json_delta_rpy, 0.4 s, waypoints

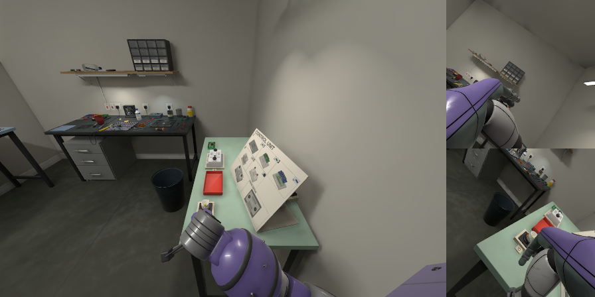R 421 -66 90, -2 -11 -99, 100 -7 -1, 26, tips 15 17 124, 15 73 126, 6 43 74, -10 41 66. L 479 311 409, 36 -92 -13, -89 -31 -34, 96, tips 15 12 123, 21 -106 124, 4 -106 125, -13 -107 122. Base. Head -20 30. Camera 141 -31 585, 81 -30 -50, -34 -94 0

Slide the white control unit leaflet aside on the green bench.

{"right": {"position": {"x": 13.5, "y": -79.5, "z": 0.0}, "rotation": {"roll": 28.6, "pitch": 3.7, "yaw": -29.8}, "grip": 0.20, "thumb": {"thumb_x": 0.0, "thumb_y": 6.1, "thumb_z": 0.0}, "index": {"index_x": -0.1, "index_y": -3.5, "index_z": 0.0}, "middle": {"middle_x": -0.3, "middle_y": 0.3, "middle_z": -0.2}, "ring": {"ring_x": 0.0, "ring_y": 0.0, "ring_z": 0.1}}, "left": {"position": {"x": 0.6, "y": -1.0, "z": -0.1}, "rotation": {"roll": 0.1, "pitch": 0.0, "yaw": 0.1}}, "base": {"forward": 0.9, "left": -0.3, "turn_left": 0.0}}
